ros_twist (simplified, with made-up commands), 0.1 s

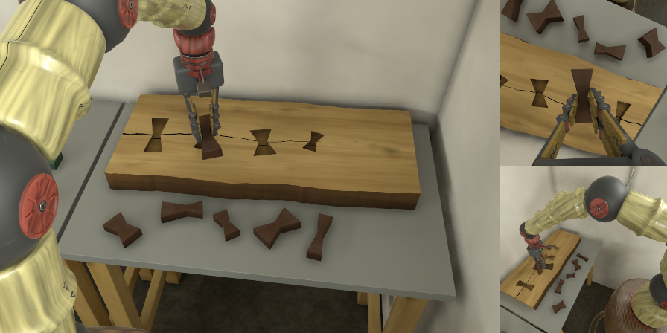R 663 -87 962, -1 0 -100, -30 96 0, 24. Base. Camera -141 -229 1692, 69 4 -73, 4 -100 -2

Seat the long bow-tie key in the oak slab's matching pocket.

twist: {linear: {x: 0.153, y: 0.242, z: -0.007}, angular: {x: -0.02, y: -0.01, z: -0.58}}
gripper: {position: 0.001}
cmd_vel: {linear: {x: 0.000, y: 0.000}, angular: {z: 0.00}}
